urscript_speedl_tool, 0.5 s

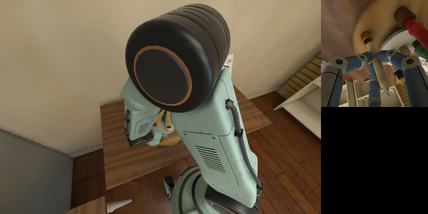R -2 636 247, 35 88 31, 38 -43 82, 9, tips 0 -11 146, 13 7 146, -10 6 145. Base. Camera 725, 0 82 58, 100 0 0

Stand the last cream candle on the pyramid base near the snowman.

speedl(in_tool([0.004, -0.017, 0.031, 0.01, 0.01, 0.00]), a=5)
rq_move(255)
set_thumb([0.000, 0.000, 0.000])
set_index([0.000, 0.000, 0.000])
set_middle([0.000, 0.000, 0.000])
set_base([0.000, 0.000, 0.000])
